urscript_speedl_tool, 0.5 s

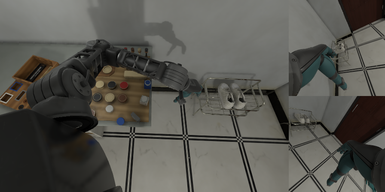R 341 571 -440, 0 100 0, 95 0 31, 96, tips 15 -12 123, 21 106 124, 4 106 125, -13 107 122. L 204 557 265, 0 100 0, -95 0 -31, 96, tips 15 12 123, 21 -106 124, 4 -106 125, -13 -107 122. Base. Head 72 64. Camera 1499, 0 90 44, 100 0 0

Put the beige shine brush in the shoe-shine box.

speedl(in_tool([0.000, 0.000, 0.000, 0.00, 0.00, 0.00]), a=5) # right
rq_move(0) # right
set_thumb([0.000, 0.000, 0.000]) # right
set_index([0.000, 0.000, 0.000]) # right
set_middle([0.000, 0.000, 0.000]) # right
set_ring([0.000, 0.000, 0.000]) # right
speedl(in_tool([0.000, 0.000, 0.000, 0.00, 0.00, 0.00]), a=5) # left
rq_move(0) # left
set_thumb([0.000, 0.000, 0.000]) # left
set_index([0.000, 0.000, 0.000]) # left
set_middle([0.000, 0.000, 0.000]) # left
set_ring([0.000, 0.000, 0.000]) # left
set_base([0.006, 0.016, 0.568])
set_head([0.00, 0.00])
